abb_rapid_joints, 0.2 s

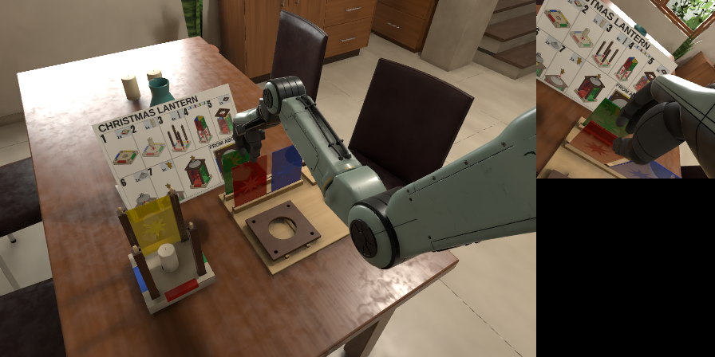R joints -47 22 80 4 -65 -6, 500 492 218, 0 0 -100, 61 79 0, 17, tips 19 38 148, 31 74 150, 8 74 150, -13 49 79. Torso joints 823. Base. Camera -152 191 809, 68 26 -69, 37 -93 1
MoveAbsJ [-46.7,21.7,80.3,3.7,-65.3,-6.1], vmax, fine, tool0;
g_MoveTo 16.9;
Set_thumb [19.4,38.3,148.4];
Set_index [30.7,74.4,149.7];
Set_middle [8.2,74.2,149.9];
Set_ring [-13.4,48.8,79.3];
Set_torso [823.3];
Set_base [0.0,0.0,0.0];

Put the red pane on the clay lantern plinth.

MoveAbsJ [-46.8,21.6,79.3,3.7,-64.2,-6.1], vmax, fine, tool0;
Set_thumb [19.5,38.6,148.4];
Set_middle [8.2,74.3,149.9];
Set_ring [-13.4,49.0,78.7];
Set_base [0.2,0.0,0.0];
